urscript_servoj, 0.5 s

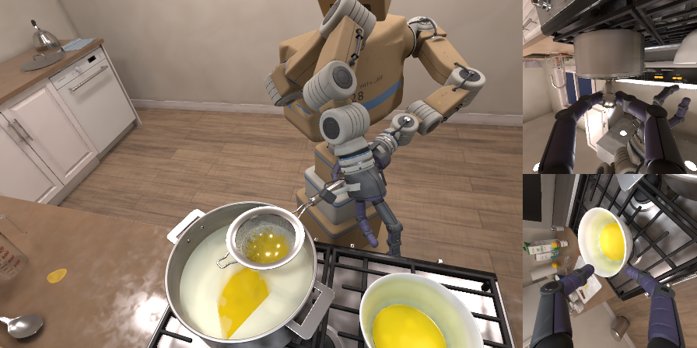R joints 141 -16 129 95 48 7 17, 562 -393 1136, 64 -8 -77, -76 10 -64, 46, tips 0 -32 146, 0 31 146. L joints 79 -16 -89 72 -6 -9 -12, 366 -325 1096, 16 -98 -14, 99 16 -1, 14, tips 0 15 145, 0 -16 145. Torso joints 490. Camera 751 -677 1631, -68 26 -69, 47 87 -13
servoj([2.4537, -0.2767, 2.2531, 1.6530, 0.8426, 0.1257, 0.3021]) # right
rq_move(162) # right
set_thumb([0.000, -0.032, 0.146]) # right
set_index([0.000, 0.031, 0.146]) # right
servoj([1.3728, -0.2771, -1.5585, 1.2652, -0.1128, -0.1589, -0.2037]) # left
rq_move(227) # left
set_thumb([0.000, 0.015, 0.145]) # left
set_index([0.000, -0.016, 0.145]) # left
set_torso([0.490])

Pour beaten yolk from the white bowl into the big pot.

servoj([2.3419, -0.2801, 2.2757, 1.6805, 0.7867, -0.0198, 0.2997]) # right
rq_move(160) # right
servoj([1.3726, -0.2766, -1.5589, 1.2678, -0.1117, -0.1611, -0.2047]) # left
rq_move(255) # left
set_thumb([0.000, -0.015, 0.128]) # left
set_index([0.000, 0.026, 0.119]) # left
